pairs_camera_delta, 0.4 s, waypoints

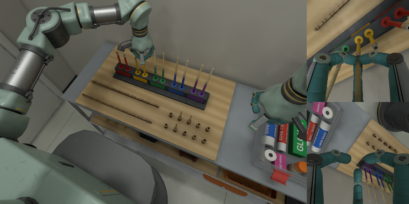R 313 50 496, 3 46 89, -94 -28 18, 29, tips 0 -23 132, 20 11 132, -19 11 132. L -45 -192 765, 3 49 87, -87 -41 26, 4, tips 0 11 132, 9 -5 131, -7 -4 131. Base. Camera 1565, -4 -46 -89

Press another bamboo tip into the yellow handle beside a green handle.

R: position x=+0 y=+0 z=+0 grip=-1 thumb thumb_x=+0 thumb_y=+0 thumb_z=+0 index index_x=+0 index_y=+0 index_z=+0 middle middle_x=+0 middle_y=+0 middle_z=+0 | L: position x=+0 y=+10 z=+19 rotation rx=-0.1 ry=-0.1 rz=+0.1 grip=-4 thumb thumb_x=+0 thumb_y=-6 thumb_z=-4 index index_x=-3 index_y=+5 index_z=-3 middle middle_x=+3 middle_y=+4 middle_z=-2 | base forward=+0 left=+0 turn_left=+0.0
